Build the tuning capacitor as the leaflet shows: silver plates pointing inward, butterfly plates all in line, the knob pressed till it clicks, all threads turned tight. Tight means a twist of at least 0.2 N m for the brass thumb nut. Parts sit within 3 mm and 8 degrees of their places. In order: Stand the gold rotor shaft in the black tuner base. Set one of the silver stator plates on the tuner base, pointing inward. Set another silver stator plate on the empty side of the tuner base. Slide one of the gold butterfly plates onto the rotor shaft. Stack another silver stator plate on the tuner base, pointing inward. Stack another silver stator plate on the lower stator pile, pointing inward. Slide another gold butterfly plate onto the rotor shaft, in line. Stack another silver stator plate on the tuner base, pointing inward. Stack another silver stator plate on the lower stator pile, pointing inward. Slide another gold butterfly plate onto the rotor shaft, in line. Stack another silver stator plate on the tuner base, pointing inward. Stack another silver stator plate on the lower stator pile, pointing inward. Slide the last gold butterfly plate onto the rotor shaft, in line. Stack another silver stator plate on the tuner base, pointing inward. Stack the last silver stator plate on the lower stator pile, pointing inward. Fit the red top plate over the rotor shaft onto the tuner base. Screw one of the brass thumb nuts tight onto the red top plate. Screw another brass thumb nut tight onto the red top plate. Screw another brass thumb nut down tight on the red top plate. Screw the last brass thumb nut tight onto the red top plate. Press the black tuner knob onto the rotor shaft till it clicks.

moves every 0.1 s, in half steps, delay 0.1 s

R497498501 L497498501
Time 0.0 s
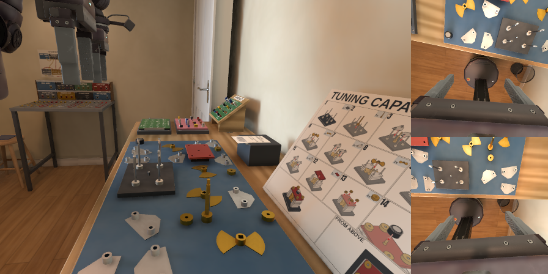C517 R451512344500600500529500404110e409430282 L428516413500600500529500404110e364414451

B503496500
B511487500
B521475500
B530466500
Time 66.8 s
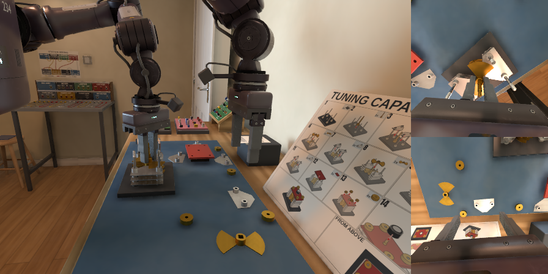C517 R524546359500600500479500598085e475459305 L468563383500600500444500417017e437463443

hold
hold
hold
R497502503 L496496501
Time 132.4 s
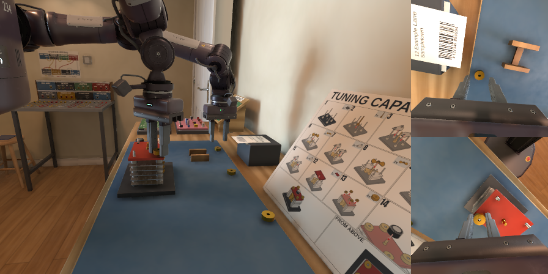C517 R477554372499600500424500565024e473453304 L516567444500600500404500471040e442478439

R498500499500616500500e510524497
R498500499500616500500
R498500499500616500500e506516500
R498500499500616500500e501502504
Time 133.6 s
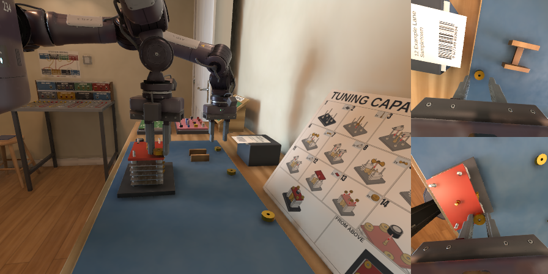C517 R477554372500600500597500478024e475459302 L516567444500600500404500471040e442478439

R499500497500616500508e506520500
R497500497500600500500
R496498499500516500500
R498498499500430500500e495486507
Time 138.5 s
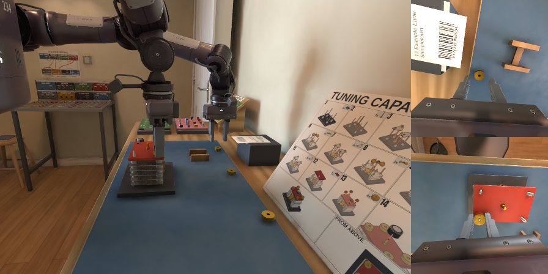C517 R477554372499600500491500600023e475458303 L516567444500600500404500471040e442478439

R498498499500616500500e503510503
R498498499500616500500e498496506
R498498499500616500500e500502506
R498498499500616500500e500498506
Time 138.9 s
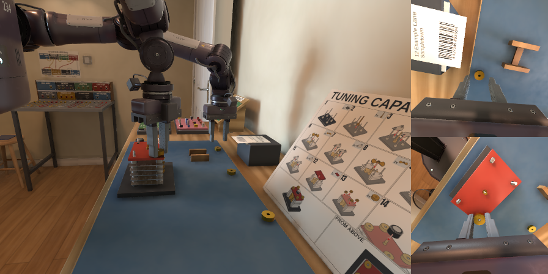C517 R477554372500600501572500570023e475459302 L516567444500600500404500471040e442478439

R498498499500616500500
R498498499500616500500e501502504
R498498499500614500500e498496506
R498498499500614500500e499496504
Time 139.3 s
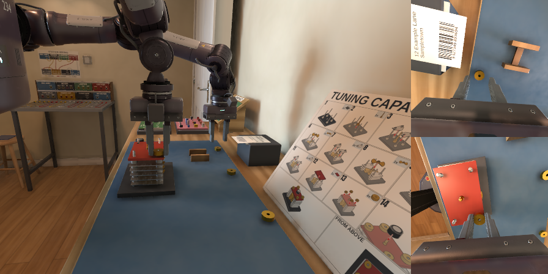C517 R477554372500600501600500500023e475459302 L516567444500600500404500471040e442478439

R498498499500616500510e501500504
R498498499500616500509
R498498499500600500500e506518500
R497498497500518500500
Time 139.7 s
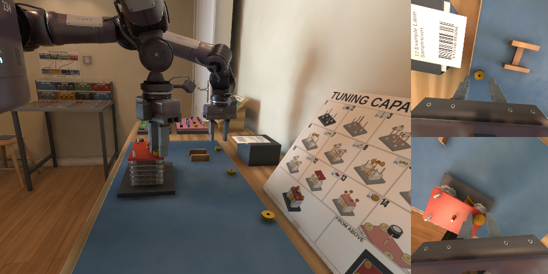C517 R477554372500600500565500424033e475460302 L516567444500600500404500471040e442478439

R496498499500430500500e495486509
R498498499500392500500
R498498499500384500500e490474509
R498500499500384500500
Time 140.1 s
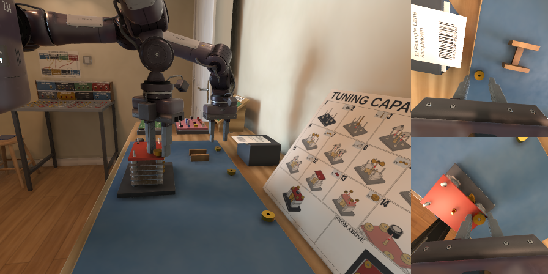C517 R477554372500600500593500463032e475458303 L516567444500600500404500471040e442478439

R496500499500384500500
R496498499500384500500e489476513
R498498499500384500500
R498498499500384500500
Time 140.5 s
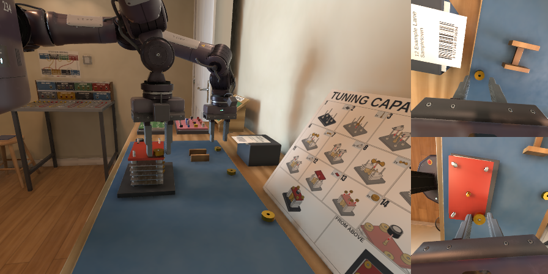C517 R477554372500600500581500558032e471451305 L516567444500600500404500471040e442478439

R498498499500384500500e486474516
R498498499501384498500
R496498499501384498500
R497500497500386500500e485476518
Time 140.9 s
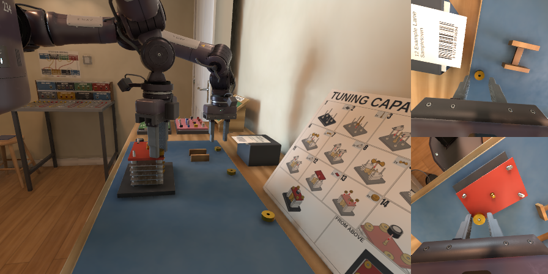C517 R477554372500600500517500599032e469446307 L516567444500600500404500471040e442478439

R499500497500386500500
R498498499500384500500e494490511
R498498499500384500500e500500506
R498498499500384500500e501502504
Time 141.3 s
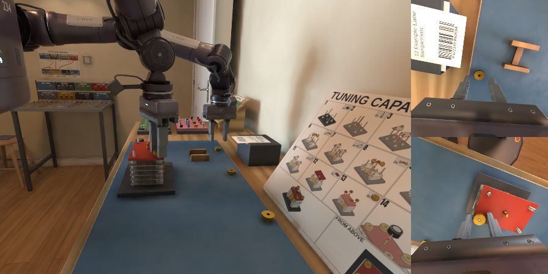C517 R477554372500600500434500576032e466441310 L516567444500600500404500471040e442478439

R498498499500384500500e503504503
R498500499500386500500e501502504
R498500499500386500500e504506501
R499498497500384500500
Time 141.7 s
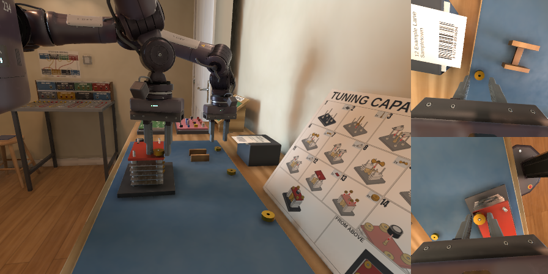C517 R477554372500600500400500498032e466441310 L516567444500600500404500471040e442478439

R499498497500384500500e501502503
R498498499500384500500e504506501
R498500499500384500468e503504503
R498500499500384500500
